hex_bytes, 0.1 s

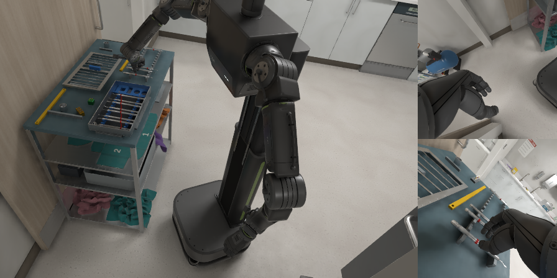R -288 905 1344, 1 100 5, 12 -5 99, 12, tips 13 27 104, 20 52 105, 5 52 105, -8 34 55, -18 33 50. L 227 1091 486, 24 97 10, 90 -26 36, 30, tips 13 -18 105, 18 -61 105, 3 -60 105, -10 -61 102, -23 -62 92. Base. Camera 1807, 8 72 69, 99 -11 0

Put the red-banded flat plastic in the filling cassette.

805809857800800800DAB800800800800800800800800800800800800800800800800800800800800800A12800800800800800800800800800800800800800800800800800800
